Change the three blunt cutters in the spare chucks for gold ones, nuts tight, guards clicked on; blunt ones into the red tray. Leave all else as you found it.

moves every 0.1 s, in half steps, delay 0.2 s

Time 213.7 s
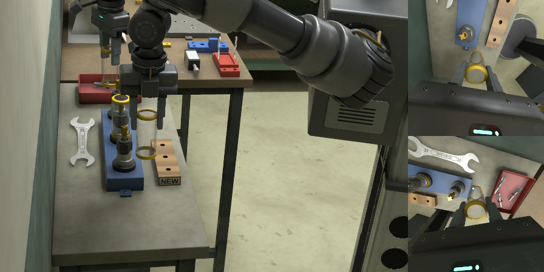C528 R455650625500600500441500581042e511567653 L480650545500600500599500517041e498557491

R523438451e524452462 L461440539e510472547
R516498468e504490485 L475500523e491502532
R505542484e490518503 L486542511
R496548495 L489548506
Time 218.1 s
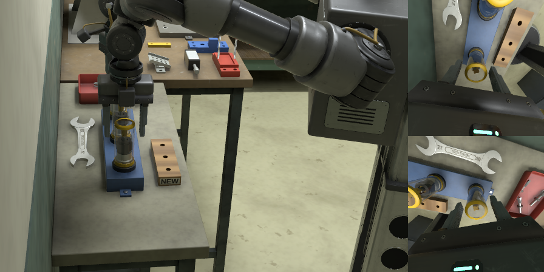C528 R461666613500600500441500581062e507575650 L470666554500600501599500517062e490569501

R500470500 L500470500
R504442499 L504442499
R511416502 L512418499
R531412505 L531412505
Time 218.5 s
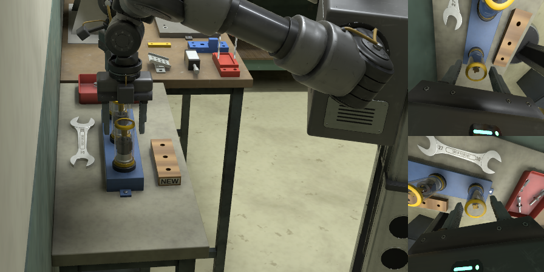C528 R460660614500600500441500581062e509572650 L470660554500600500599500517062e492566501

R560428510 L560426510
R571450512e533450548 L570450513
R558466512 L557468510
R536482505 L536484505
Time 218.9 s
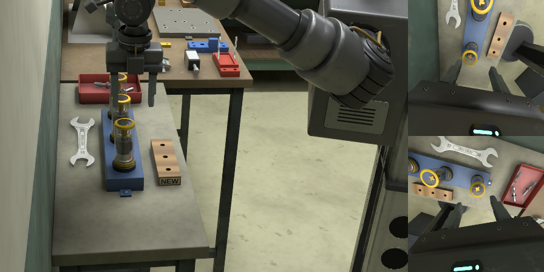C528 R469646615500600500441500581062e515560657 L479646555500600500599500517062e498556499

hold
hold
hold
hold
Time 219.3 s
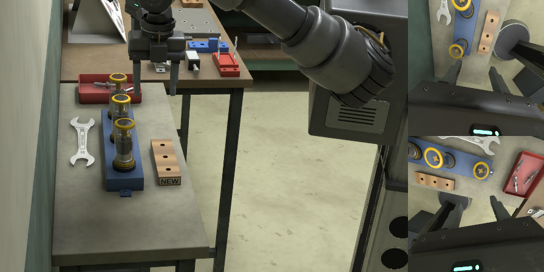C528 R475643616500600500441500581062e517558661 L485642557500600500599500517062e499554499

hold
hold
hold
R500500500
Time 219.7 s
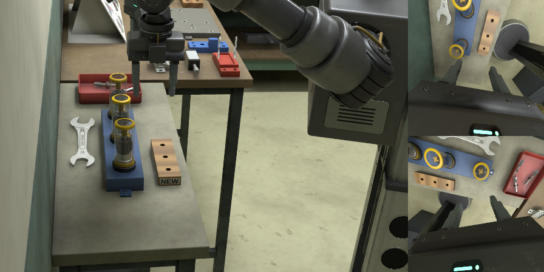C528 R475643616500600500441500581062e517558660 L485643557500600500599500517062e499554499

hold
hold
hold
hold
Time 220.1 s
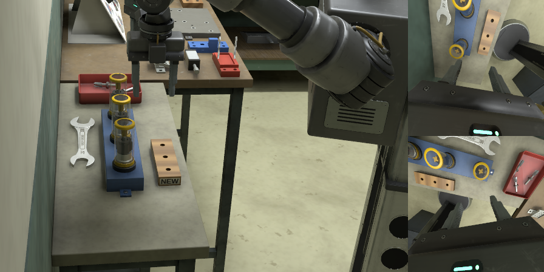C528 R475643616500600500441500581062e517558660 L485643557500600500599500517062e499554499

hold
hold
hold
hold
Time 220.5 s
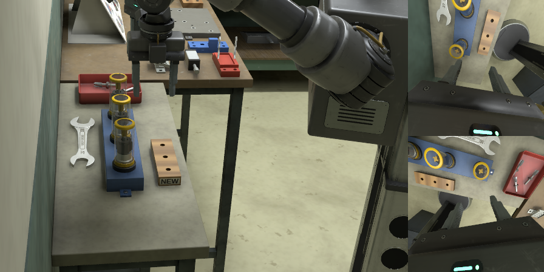C528 R475643616500600500441500581062e517558660 L485643557500600500599500517062e499554499

hold
hold
hold
hold
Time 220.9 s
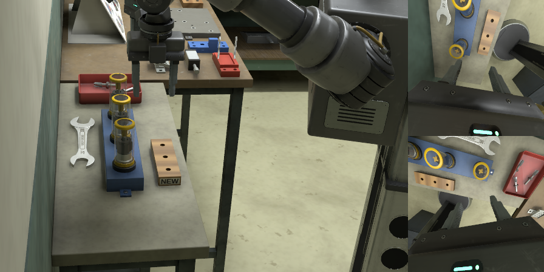C528 R475643616500600500441500581062e517558660 L485643557500600500599500517062e499554499

done
